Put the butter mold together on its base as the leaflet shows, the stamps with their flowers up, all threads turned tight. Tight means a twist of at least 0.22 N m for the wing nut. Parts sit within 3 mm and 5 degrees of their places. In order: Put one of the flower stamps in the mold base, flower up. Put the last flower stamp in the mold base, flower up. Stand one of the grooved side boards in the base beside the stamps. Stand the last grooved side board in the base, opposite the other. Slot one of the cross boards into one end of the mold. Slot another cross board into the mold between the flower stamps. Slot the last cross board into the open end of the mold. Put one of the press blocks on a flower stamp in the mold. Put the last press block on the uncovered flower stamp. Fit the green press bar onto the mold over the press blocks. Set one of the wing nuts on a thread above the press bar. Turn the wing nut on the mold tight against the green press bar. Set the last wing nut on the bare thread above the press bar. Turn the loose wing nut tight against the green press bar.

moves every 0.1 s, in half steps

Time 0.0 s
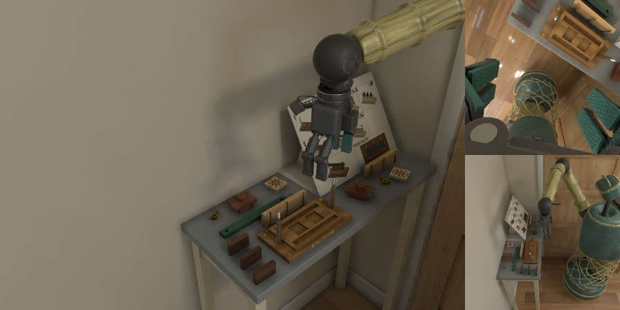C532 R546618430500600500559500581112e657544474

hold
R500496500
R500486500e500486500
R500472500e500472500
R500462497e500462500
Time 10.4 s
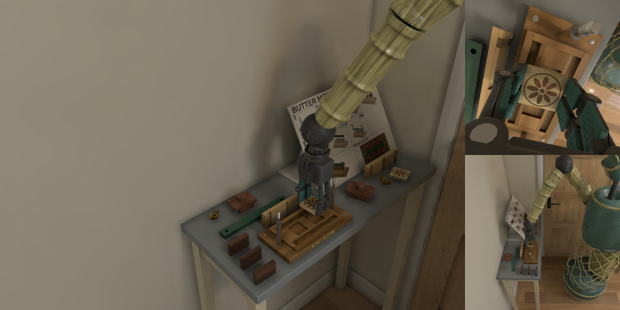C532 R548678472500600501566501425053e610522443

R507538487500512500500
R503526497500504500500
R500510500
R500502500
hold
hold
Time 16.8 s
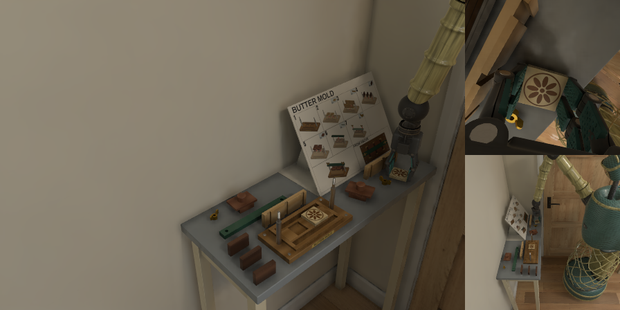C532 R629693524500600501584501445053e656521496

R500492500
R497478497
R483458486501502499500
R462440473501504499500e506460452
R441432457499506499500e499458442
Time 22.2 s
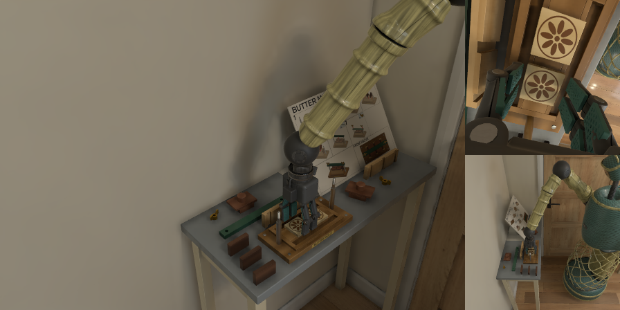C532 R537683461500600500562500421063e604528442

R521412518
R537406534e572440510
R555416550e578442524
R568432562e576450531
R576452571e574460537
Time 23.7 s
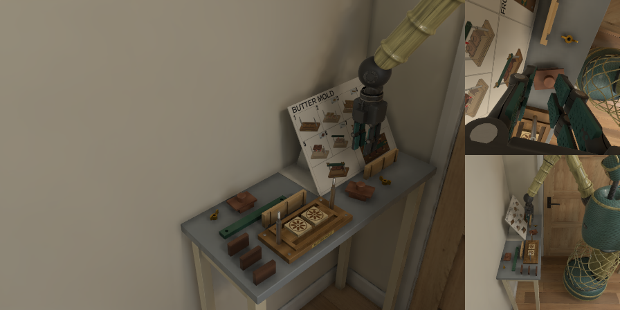C532 R594659514500600500561500421029e656506473

R582536576e534518554
R576542571e530522555
R569544564e524524552
R555546552503502500500e513526547
R540544537
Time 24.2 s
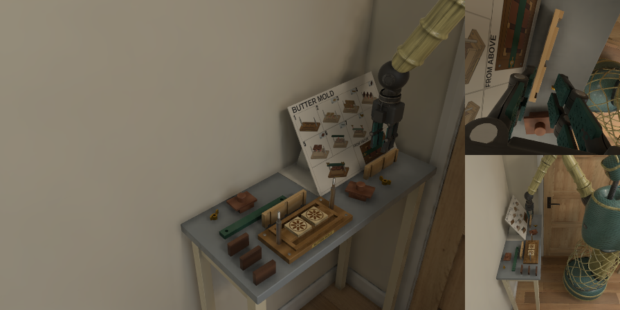C532 R613669531500600500561500421029e664513489

R521536521
R508526508
R501514501
hold
hold
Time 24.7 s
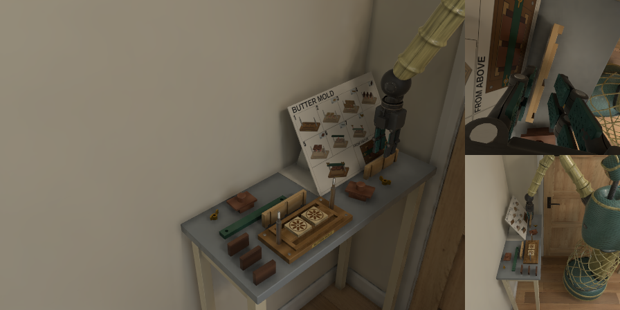C532 R617677535500600501560501420029e663516493

R500506500
R500516500499498499500
R497528500
R497536500
R499532499
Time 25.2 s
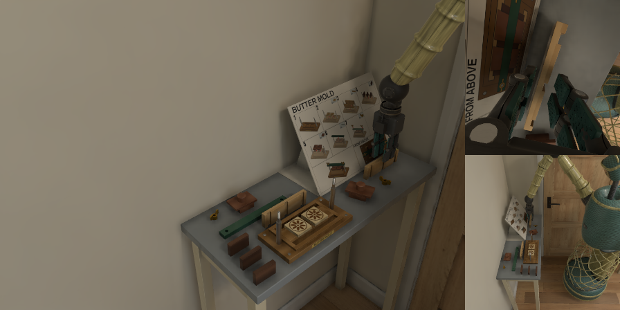C532 R617682536501600500561500421029e659519496

R499526499
R500516500500500500500
R500510500500500500478
hold
hold
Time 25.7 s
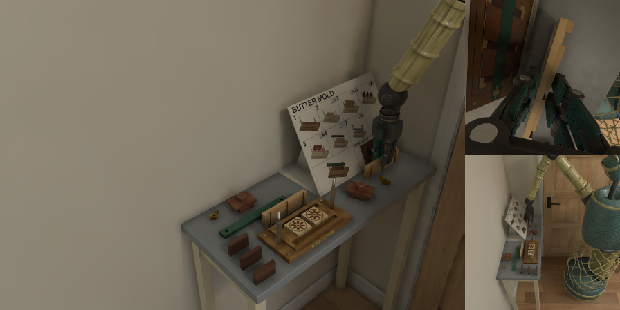C532 R617687536501600500561500421013e657522498

hold
R500498497
R499488499
R496474496
R480456483
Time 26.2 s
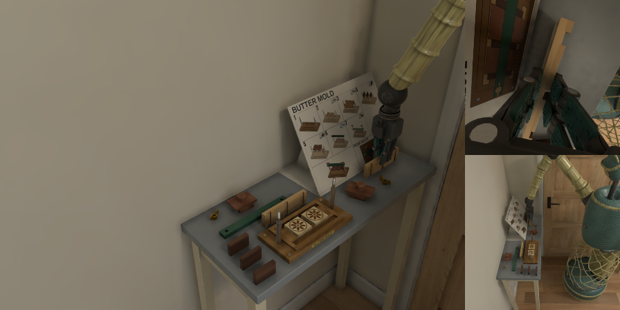C532 R617684535501600500561500421013e657520496

R460444466e506468460
R439442450501500501500
R425448439
R417454433500500503500
R414458431501500504500
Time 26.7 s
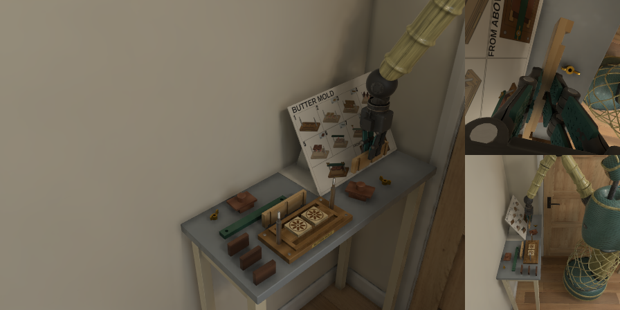C532 R600670522499600501561501421013e653512481

R415462432e470484450
R414468431499500504500e472488458
R411472431500500506500e465492453
R412476429
R411478428500498503500
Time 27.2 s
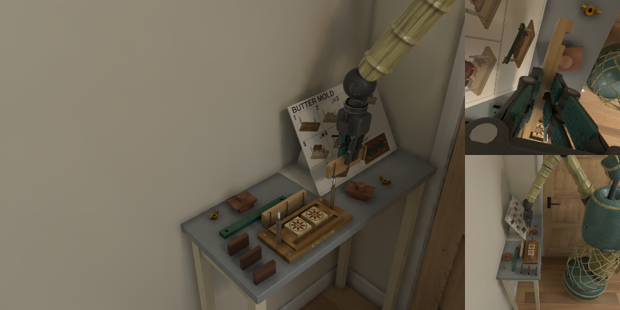C532 R576662503497600503561504421013e642508466

R411482428501498504500
R411490431500500506500e456508456
R411496428e455512460
R411504428501500504500e448518459
R412514429e443524458
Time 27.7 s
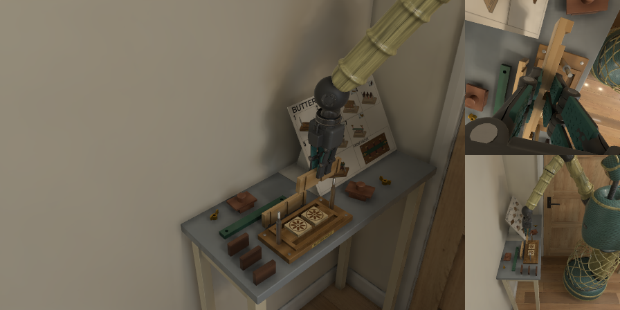C532 R552660483494600504561507421013e628511452

R421532438501498504500e439532465
R436548450
R462556470
R486556489
R497542500
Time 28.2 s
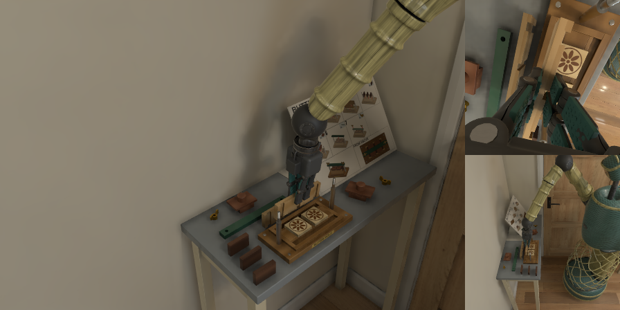C532 R538672471493600504562508422013e613521445

R501524501500500503500
R501512499
hold
R500498500
hold
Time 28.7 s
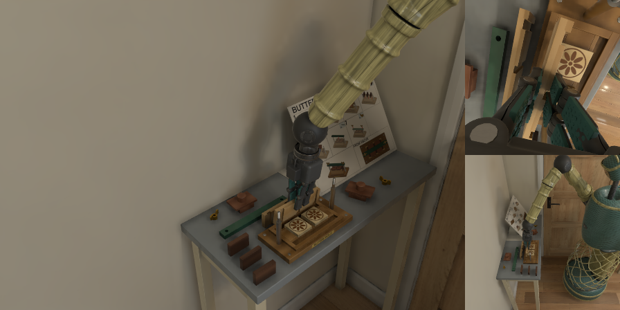C532 R538676471491600504562509422013e611522446

hold
hold
R500502500
R500506503
R500508503
R500510503500502500500
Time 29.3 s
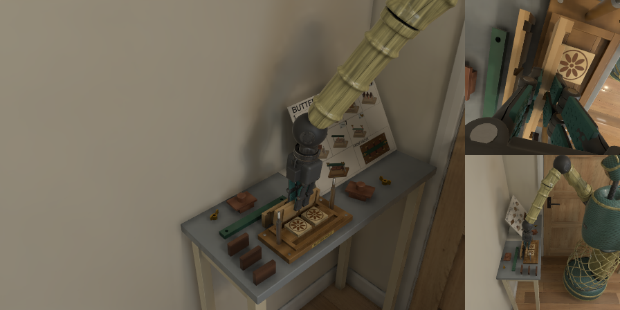C532 R538677472491600504562509422013e611523447

R500510500
R501510499
R501510499
R501508499
R503502497
